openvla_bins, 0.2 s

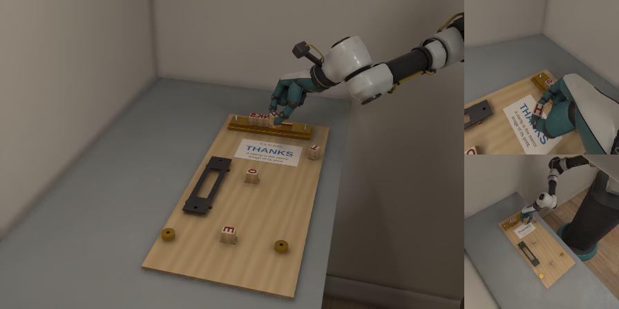R 102 -89 1173, -44 83 33, -35 -50 79, 10, tips 16 30 124, 16 64 125, 7 45 63, -10 43 56, -22 42 51. Base. Camera 654, 1 -85 -53

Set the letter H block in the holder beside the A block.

137 116 160 129 174 157 0 128 128 128 128 128 128 128 128 128 128 128 128 128 128 128 128 128 128
